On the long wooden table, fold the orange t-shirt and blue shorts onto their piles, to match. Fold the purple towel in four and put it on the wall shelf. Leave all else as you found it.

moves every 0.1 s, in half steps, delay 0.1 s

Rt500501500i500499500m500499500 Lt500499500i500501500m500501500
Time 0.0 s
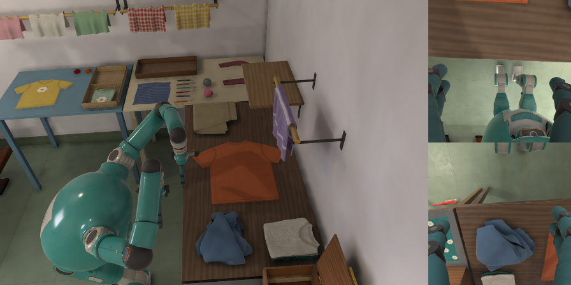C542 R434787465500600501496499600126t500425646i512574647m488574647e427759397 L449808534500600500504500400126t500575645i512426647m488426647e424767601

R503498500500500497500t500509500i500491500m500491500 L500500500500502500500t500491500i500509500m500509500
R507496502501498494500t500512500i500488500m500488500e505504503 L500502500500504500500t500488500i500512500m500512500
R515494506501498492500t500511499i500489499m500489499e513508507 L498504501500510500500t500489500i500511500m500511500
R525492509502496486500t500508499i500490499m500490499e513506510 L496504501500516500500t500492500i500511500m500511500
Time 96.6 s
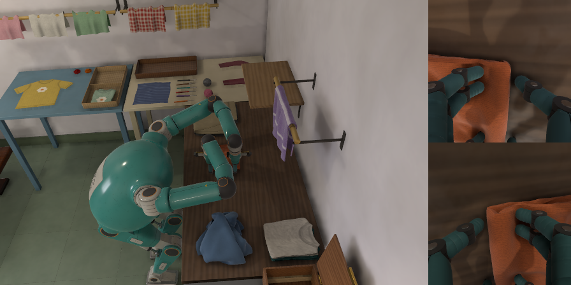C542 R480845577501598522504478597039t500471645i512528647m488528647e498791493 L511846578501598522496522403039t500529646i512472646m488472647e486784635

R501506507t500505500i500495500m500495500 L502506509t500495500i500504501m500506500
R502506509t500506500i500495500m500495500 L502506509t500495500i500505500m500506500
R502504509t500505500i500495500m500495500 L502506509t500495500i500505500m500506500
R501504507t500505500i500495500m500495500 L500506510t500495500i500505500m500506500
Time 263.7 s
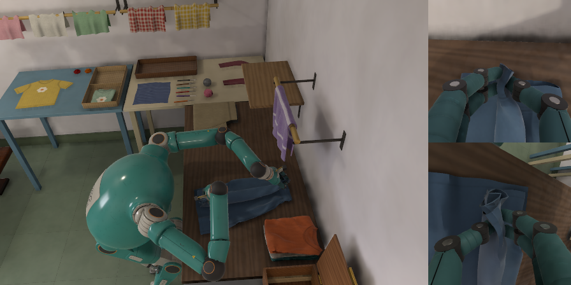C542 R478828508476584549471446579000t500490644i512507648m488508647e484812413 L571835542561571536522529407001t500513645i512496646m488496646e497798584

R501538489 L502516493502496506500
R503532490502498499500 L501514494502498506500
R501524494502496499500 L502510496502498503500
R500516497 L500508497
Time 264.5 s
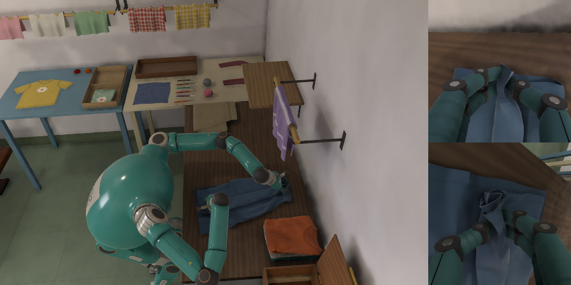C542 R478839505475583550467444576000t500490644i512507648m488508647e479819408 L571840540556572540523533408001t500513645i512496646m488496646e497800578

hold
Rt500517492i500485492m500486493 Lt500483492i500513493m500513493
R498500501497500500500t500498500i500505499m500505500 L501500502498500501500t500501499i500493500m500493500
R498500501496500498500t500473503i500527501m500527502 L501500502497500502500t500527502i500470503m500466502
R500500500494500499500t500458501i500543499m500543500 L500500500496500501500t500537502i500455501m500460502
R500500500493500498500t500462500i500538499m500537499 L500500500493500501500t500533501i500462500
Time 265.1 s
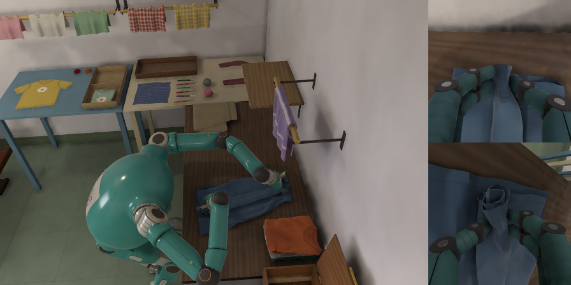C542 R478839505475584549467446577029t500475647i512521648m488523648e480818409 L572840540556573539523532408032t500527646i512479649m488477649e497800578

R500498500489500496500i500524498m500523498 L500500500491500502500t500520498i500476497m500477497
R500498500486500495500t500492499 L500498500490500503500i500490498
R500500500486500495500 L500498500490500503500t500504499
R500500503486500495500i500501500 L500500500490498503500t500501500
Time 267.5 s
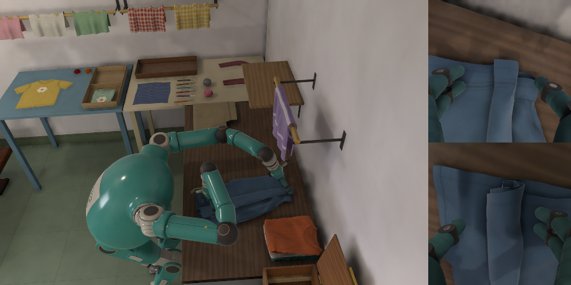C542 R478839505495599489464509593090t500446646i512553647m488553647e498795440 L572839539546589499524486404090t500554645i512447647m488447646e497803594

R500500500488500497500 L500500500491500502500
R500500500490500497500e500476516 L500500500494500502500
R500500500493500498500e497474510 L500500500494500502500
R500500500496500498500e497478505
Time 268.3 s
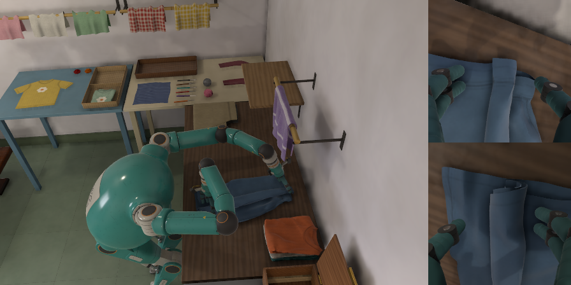C542 R478839505498598479464518592090t500446646i512553647m488553647e498786446 L572839539544590492524480405090t500554645i512447647m488447646e496805596

R500500500499500498500 L500500500499500498500
R502500499e496486501 L500500497
R500502497499500498500e493480501 L501502494498498497500
R502502496498500497500e494480502 L501502492496498495500
R502502496495498497500e498486507 L501500492495498494500
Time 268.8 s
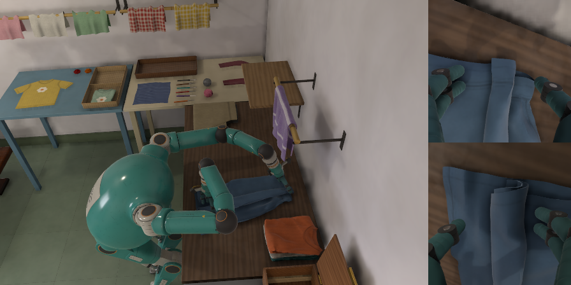C542 R478839505499598479464520591090t500446646i512553647m488553647e497784446 L572839539545589491524479405090t500554645i512447647m488447646e496805596

R502502493493498495500 L500502490494498492500
R503504490493500495500 L500504487494498492500
R504502489495500494500 L502500483494498492500
R505502486496498495500 L502500483496500495500
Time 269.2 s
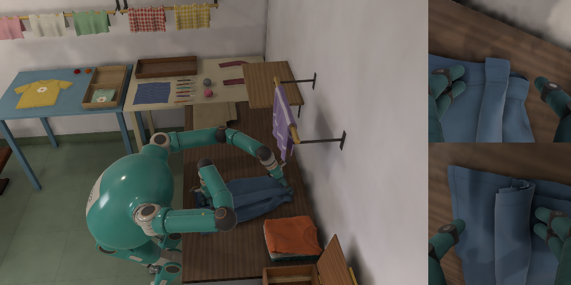C542 R479840503503597474465525590090t500446646i512553647m488553647e497781447 L572839536551585488524473407090t500554645i512447647m488447646e496807598

R506500485 L504500482498500497500
R506500485 L504500482
R506500482 L502500483500500500500
R506500482 L502500483
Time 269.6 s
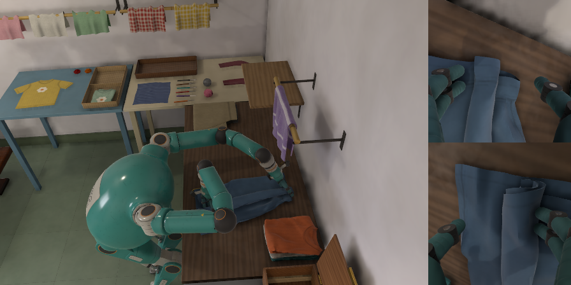C542 R480840500504596473464527590090t500446646i512553647m488553647e496782443 L573840532552584487524471407090t500554645i512447647m488447646e497807595

R506500482 L504500482
R508500481 L503500485
R508500481 L503500485
R508500481 L503500485
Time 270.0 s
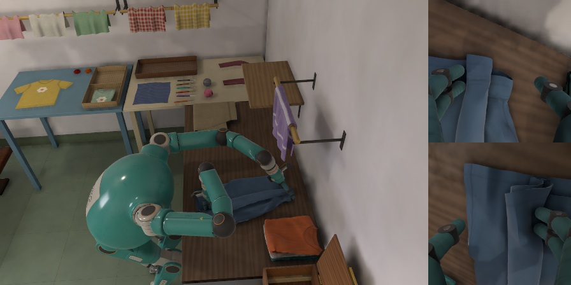C542 R481840496504596473464527590090t500446646i512553647m488553647e494782439 L573839529552584487524471407090t500554645i512447647m488447646e497807592

R507500479 L503500485
R508500481m500499500 L503500485
R508500481 L503500485
R510500480 L503500485
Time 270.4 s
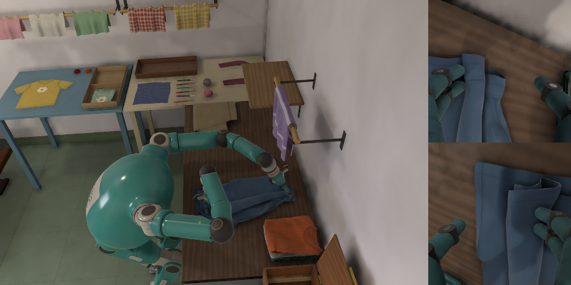C542 R483840491504596473464527590090t500446646i512553647m488553647e493783434 L574840525552584487524471407090t500554645i512447647m488447646e497806588

R508500481 L503500485
R508500481 L503500485
R508500481 L503500485
R508500481 L503500485
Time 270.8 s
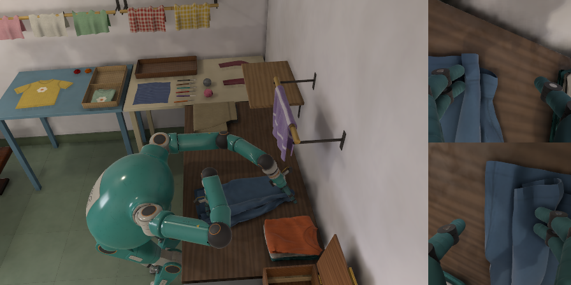C542 R485840487504596473464527590090t500446646i512553647m488553647e490784429 L575839522552584487524471407090t500554645i512447647m488447646e498806585

R506500482 L503500485
R506500482 L503500485
R506500482 L503500485
R508500481 L503498485
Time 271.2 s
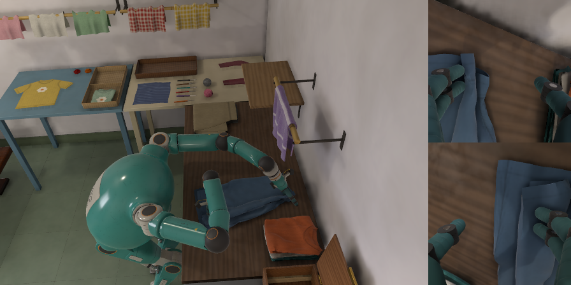C542 R486839484504596473464527589089t500446646i512553647m488553647e489784426 L576839519552584487524471407090t500554645i512447647m488447646e498806582

R508498481 L502498486
R508498484 L502498486
R506500485 L503500488
R506500485 L503500488
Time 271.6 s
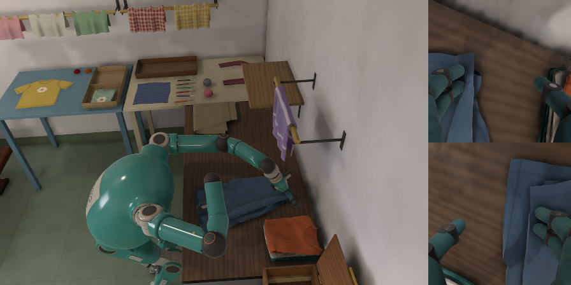C542 R488839479504596473464527589089t500446646i512553647m488553647e486785421 L576839516552584487524471407090t500554645i512447647m488447646e497805577

R505498486 L503500490
R504498489e491494492 L501498492
R504500492 L501498494
L501498494
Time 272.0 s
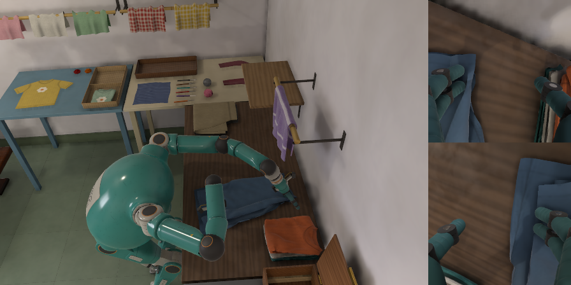C542 R489839477504596473464527589089t500446646i512553647m488553647e484785419 L577839514552584487524471407090t500554645i512447647m488447646e497804575

R500500497
hold
R500500500
hold
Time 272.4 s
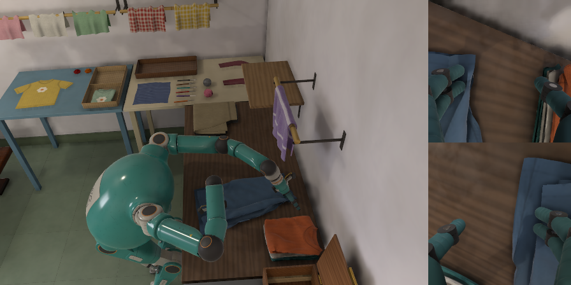C542 R489839476504596473464527589089t500446646i512553647m488553647e484784418 L577839513552584487524471407090t500554645i512447647m488447646e497804575

hold
R500496500
R500490503
R501482507
R500476510 Lm500501501
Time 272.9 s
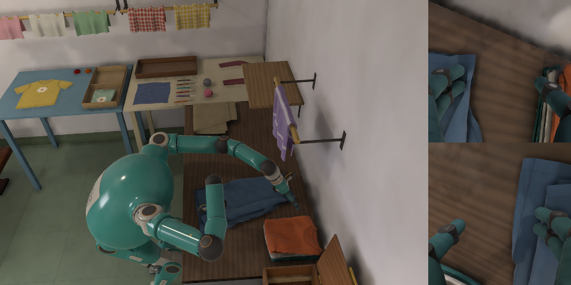C542 R489838477504596473464527589089t500446646i512553647m488553647e484784418 L577839513552584487524471407090t500554645i512447647m488447646e497804575

R500480516e505484516
R500488523e507478522 Lm500501500
R502492532e512476531
R503492536e515480539
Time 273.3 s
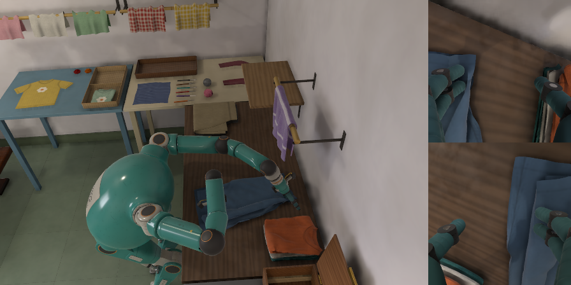C542 R489834482504596473464527589089t500446646i512553647m488553647e486779424 L577838513552584487524471407090t500554645i512447647m488447647e497804575

R504496540
R505498542
R504498540
R502500539e512484541
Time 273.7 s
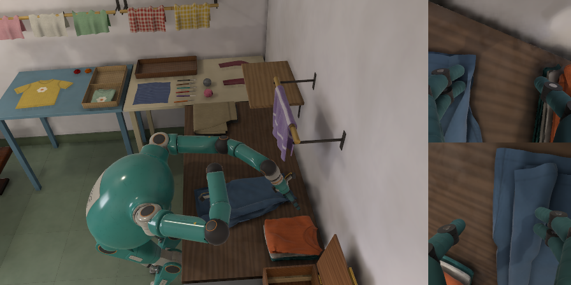C542 R490833490504596473464527589089t500446646i512553647m488553647e490778433 L577839513552584487524471407090t500554645i512447647m488447647e497804575

R504504540e508476542
R503510543e510484543
R504516538
R502518529
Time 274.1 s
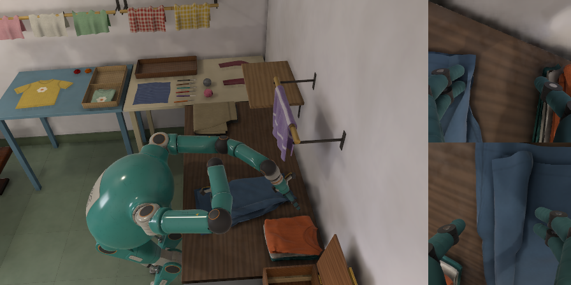C542 R491835499504596473464527589089t500446646i512553647m488553647e493775442 L577839513552584487524471407090t500554645i512447647m488447647e497804575

R502520516
R502522503 L500500500
R502518496
R501512494
